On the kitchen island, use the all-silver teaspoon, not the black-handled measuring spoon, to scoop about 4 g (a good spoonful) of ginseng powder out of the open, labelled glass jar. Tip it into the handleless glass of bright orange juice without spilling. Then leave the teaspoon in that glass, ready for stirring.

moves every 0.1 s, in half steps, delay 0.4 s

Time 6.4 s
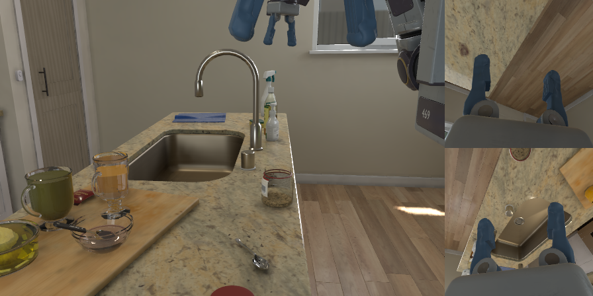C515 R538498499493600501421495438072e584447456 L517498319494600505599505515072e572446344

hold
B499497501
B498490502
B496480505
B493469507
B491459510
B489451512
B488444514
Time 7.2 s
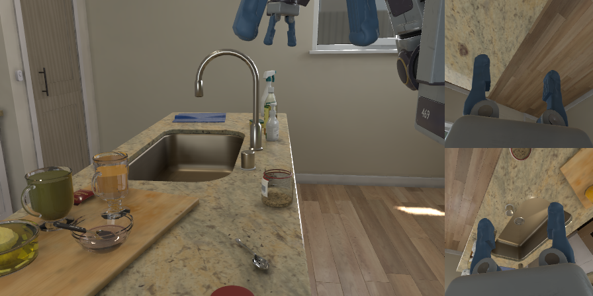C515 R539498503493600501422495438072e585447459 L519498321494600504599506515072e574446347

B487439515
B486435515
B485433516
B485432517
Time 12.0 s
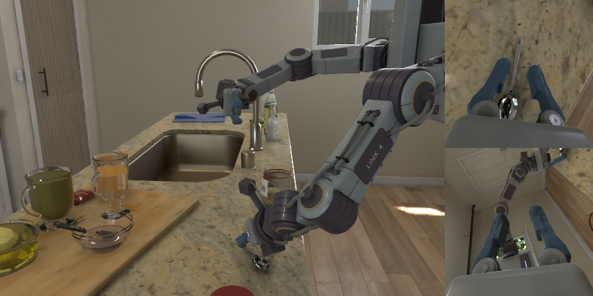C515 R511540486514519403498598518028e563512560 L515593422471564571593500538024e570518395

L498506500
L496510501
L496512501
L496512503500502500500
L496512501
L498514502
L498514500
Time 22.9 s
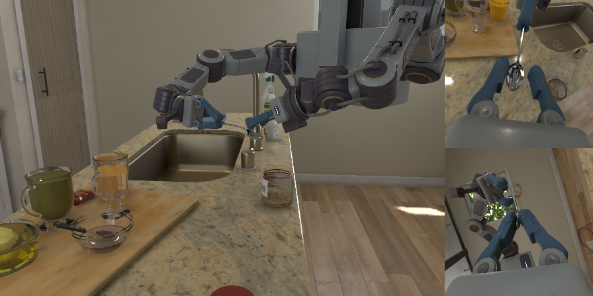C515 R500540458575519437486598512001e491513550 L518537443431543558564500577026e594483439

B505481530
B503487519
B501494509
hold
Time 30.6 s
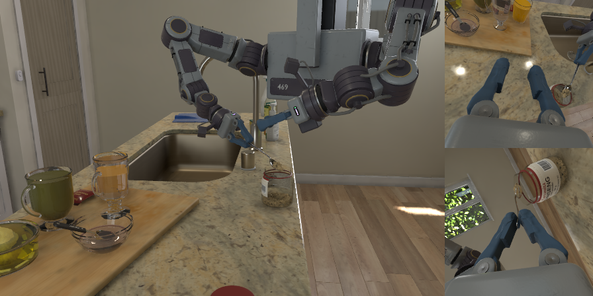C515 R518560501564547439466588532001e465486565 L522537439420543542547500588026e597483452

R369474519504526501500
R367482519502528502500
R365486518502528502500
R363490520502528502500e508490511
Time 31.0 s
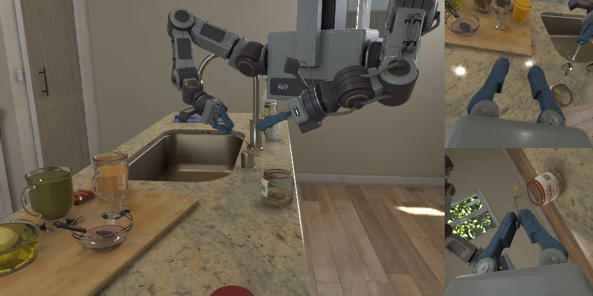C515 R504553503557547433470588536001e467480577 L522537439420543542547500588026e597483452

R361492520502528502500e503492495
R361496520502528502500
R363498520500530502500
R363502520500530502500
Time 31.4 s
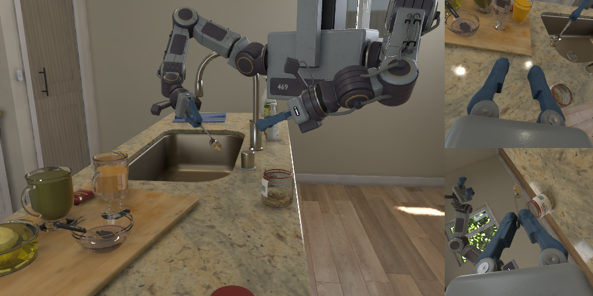C515 R481549506546548426475587542001e470478587 L522537439420543542547500588026e597483452

R361504520500530502500
R361510520500530502500
R365514520500530500500
R377520517500528500500
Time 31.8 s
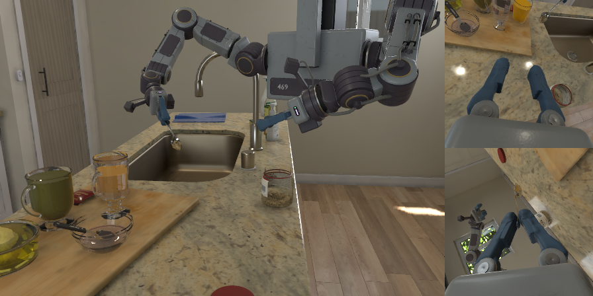C515 R456549510532549419483587546001e469480588 L522537439420543542547500588026e597483452

R395524516498524500500
R421524511498518500500
R447520508498514500500
R470512504
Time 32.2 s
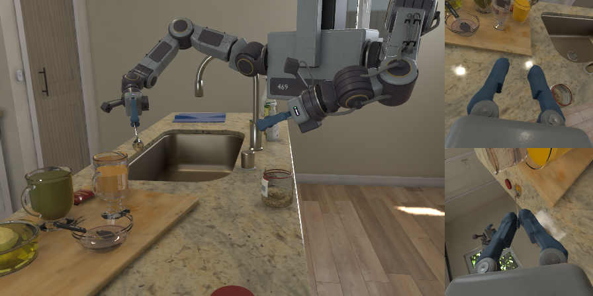C515 R434551513519549415490587548001e465489590 L522537439420543542547500588026e597483452

hold
hold
hold
hold
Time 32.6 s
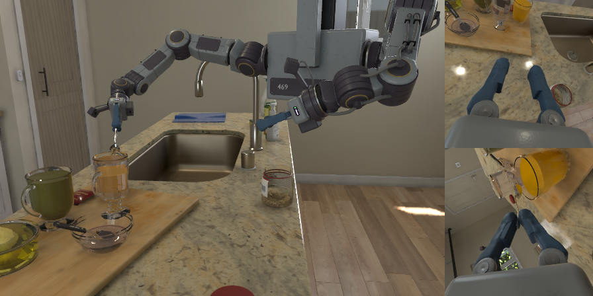C515 R423554515512548413494588548001e464496590 L522537439420543542547500588026e597483452

hold
R500498498506500501500
R499496496513500502500
R501492494523500504500
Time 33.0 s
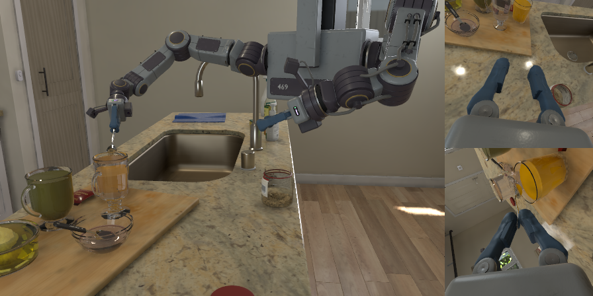C515 R423555515511548413494588548001e463497589 L522537439420543542547500588026e597483452

R502490491531500504500
R504486487540500505500
R503486483544502506500
R504484477544500506500
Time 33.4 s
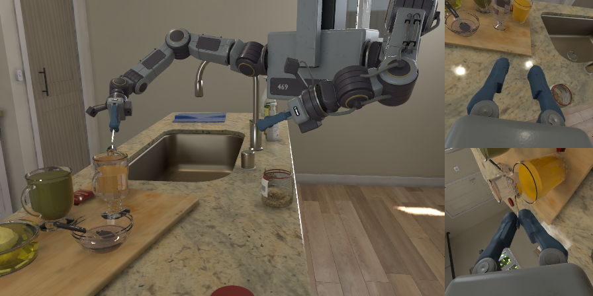C515 R423554514511554416493584553001e464493588 L522537439420543542547500588026e597483452

R505484471544500506500
R504482467544500506500
R503482465544500506500
R503482465544500506500
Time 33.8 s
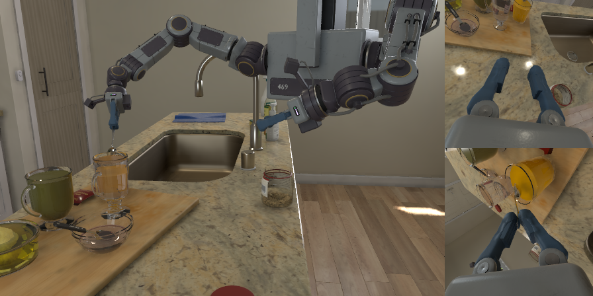C515 R423552512509570429492572569001e465485581 L522537439420543542547500588026e597483452

R503482465544500506500
R505480464544500506500
R505482464542500506500
R506482466542500504500
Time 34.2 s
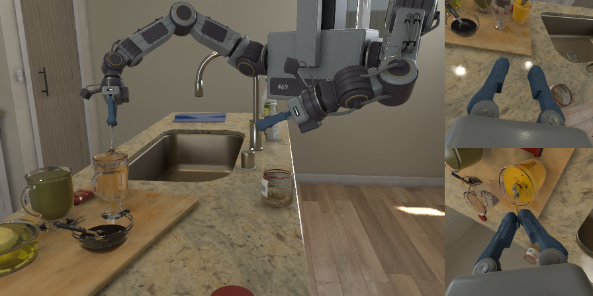C515 R424549506506587452489549587001e470475565 L522537439420543542547500588026e597483452

R504484469538500505500
R503486475531500504500
R503490481523500504500
hold
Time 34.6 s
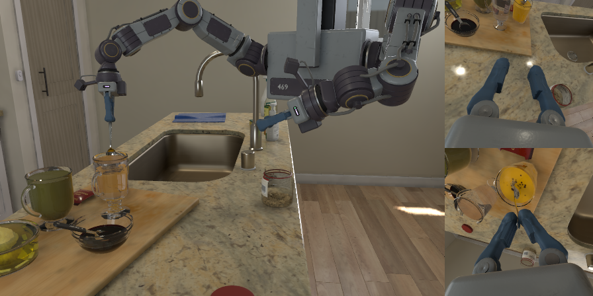C515 R424546501503596472488528595001e473474553 L522537439420543542547500588026e597483452

R503496495
R508490499500496500500
R518480499500492498500
R538470497500484498500
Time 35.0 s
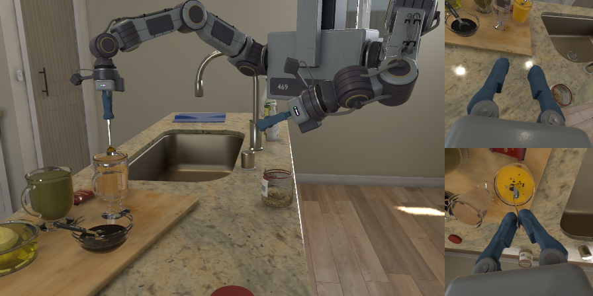C515 R425544497501600490488510599001e477477541 L522537439420543542547500588026e597483452

R562462494499476496500
R590458493499468496500
R613462493499462494500
R628470490499458494500
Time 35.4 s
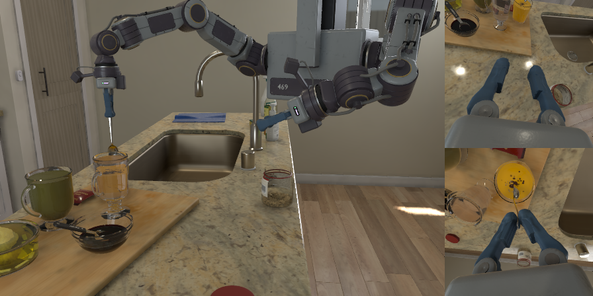C515 R427542497501600490485510598001e478476541 L522537439420543542547500588026e597483452

R639480490499456494500
R642488489499456494500
R642496489499456494500
R642500489499456492500
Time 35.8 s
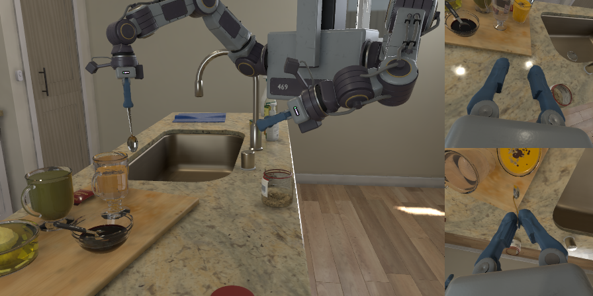C515 R442535495505599490467511594001e485465543 L522537439420543542547500588026e597483452

R642504489497456493500
R641506490497456493500
R642510489495456493500
R641514490495456493500
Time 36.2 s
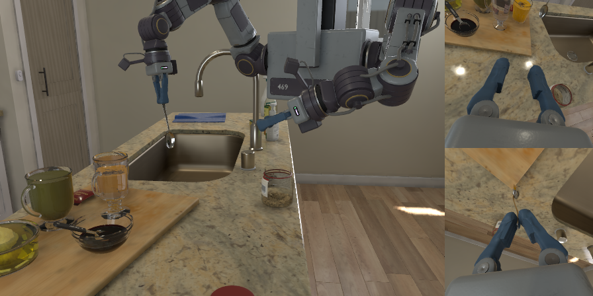C515 R465534493509599491445513583001e497456546 L522537439420543542547500588026e597483452

R642518489495456493500
R641522490493458493500
R637526490493458493500
R622530491493462493500
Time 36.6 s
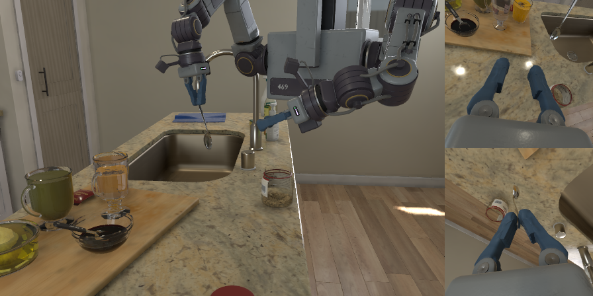C515 R489535492515599492427517566001e506451547 L522537439420543542547500588026e597483452

R606532492493464493500
R578530495495474495500
R554524496495482495500
R530514498497490496500
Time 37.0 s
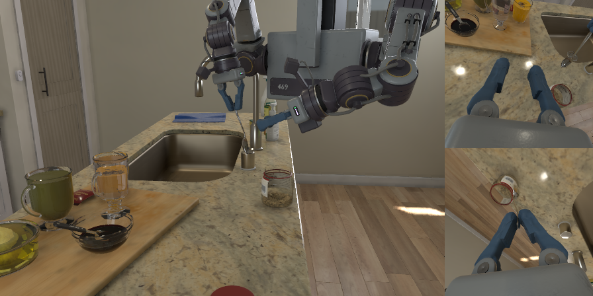C515 R515539490520598492412521543001e515450545 L522537439420543542547500588026e597483452

hold
hold
hold
hold
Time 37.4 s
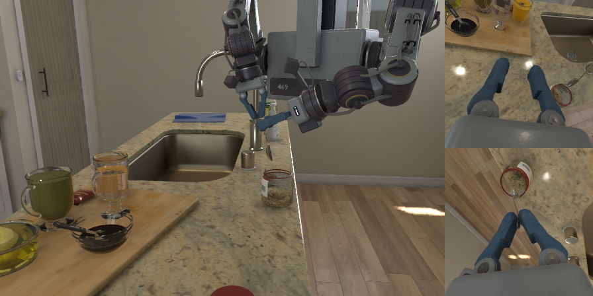C515 R525544489523597493408524531001e517451543 L522537439420543542547500588026e597483452

R502514500501500506500
R506532499502500512500
R510556498506498519500e517520462
R510574498506498523500e509530451
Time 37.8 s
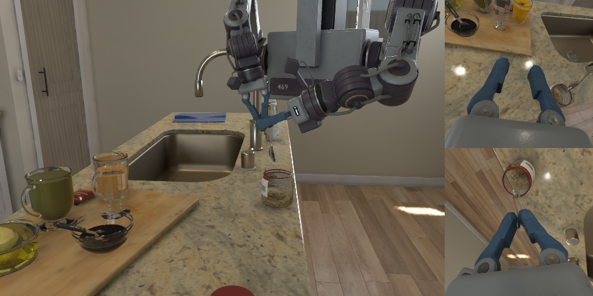C515 R526544489524597493408525530001e517451542 L522537439420543542547500588026e597483452

R508582499506500523500e500538445
R504582499506500523500e497542443
R504572499506500519500e497542450
R502560498503500518500e496538458
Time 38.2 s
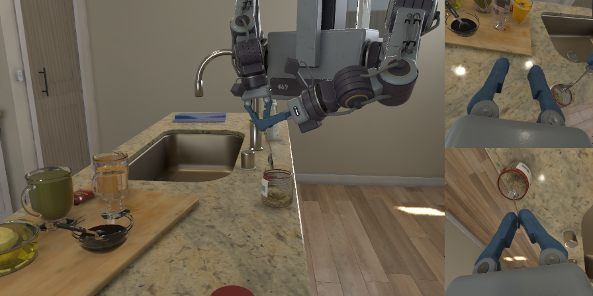C515 R527550489517598495406518530001e520452539 L522537439420543542547500588026e597483452

R502544500502500512500e496530468
R502528500501500508500e494522479
R506516499500500498500
R507510497496500489500
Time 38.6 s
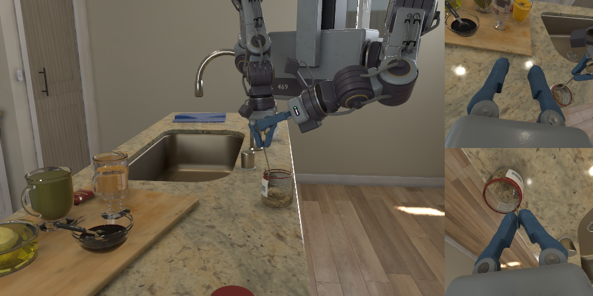C515 R528564489505600499405505530001e520459529 L522537439420543542547500588026e597483452

R509510496491500475500
R511510496487500466500
R515512495486500460500
R519512494489500461500
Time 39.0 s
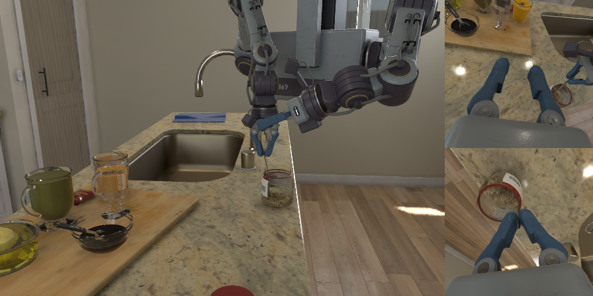C515 R528569488502600500405502530001e518464525 L522537439420543542547500588026e597483452

R517512495489500465500
R513510495490500469500
R502508500491500475500
R493508503492500479500
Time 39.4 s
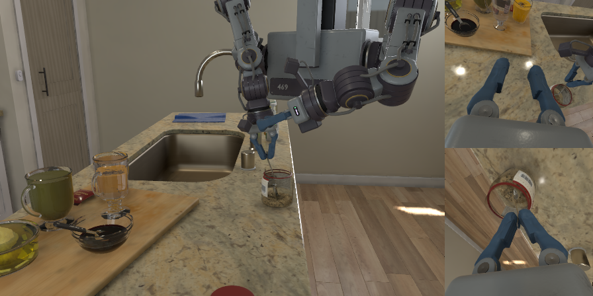C515 R531570488521598493407522529001e509466525 L522537439420543542547500588026e597483452

R487510505494500481500
R485510505494500481500
R486508503495500483500
R488504502495500487500
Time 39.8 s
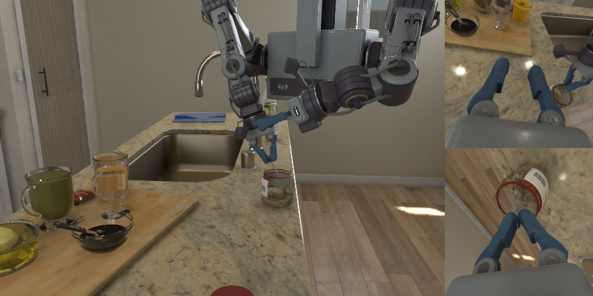C515 R533572487537592488412539528001e499470526 L522537439420543542547500588026e597483452

R492502501496500491500
R493498503498500490500
R491496504496500489500
R487494505495500485500
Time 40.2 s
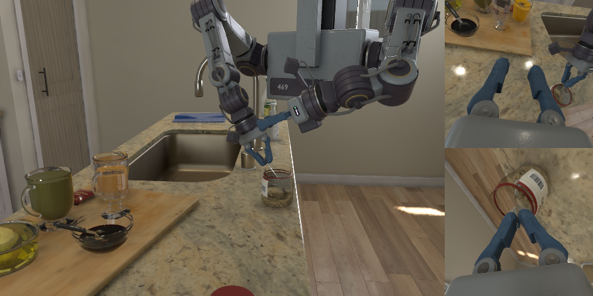C515 R530574488547587485417550526001e491475528 L522537439420543542547500588026e597483452

R481490506494500477500
R477488506492500471500
R473486509490500467500
R471486510489500465500
